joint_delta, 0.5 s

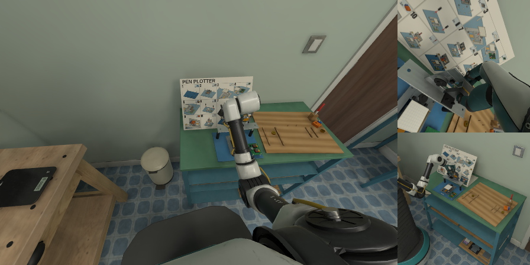R joints 26 12 104 -9 -91 -3, 526 -370 163, -2 -34 -94, 99 -14 3, 6, tips 14 36 124, 23 57 125, 6 57 125, -10 43 56, -22 42 51. Torso joints 358. Base. Head -15 48. Camera 83 -24 655, 62 -17 -76, -26 -97 1

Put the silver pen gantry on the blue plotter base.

R500489502488494515494t500519493i498490496m499491496r500500500l500500500 B500500500
